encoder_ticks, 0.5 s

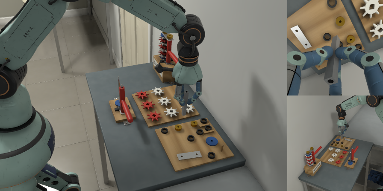R joints 16 28 85 3 58 -47, 524 -150 161, 2 -1 -100, 86 50 1, 6, tips 0 -12 147, 8 4 146, -10 7 147. Torso joints 274. Base. Camera 172 -846 771, 23 76 -61, 96 -29 0
2229,2369,3020,2077,2703,1509,6,0,-12,147,8,4,146,-10,7,147,274,0,0,2048

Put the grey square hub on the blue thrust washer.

2131,2209,3230,2056,2658,1629,0,0,1,140,-5,-3,137,6,-7,136,274,0,0,2048
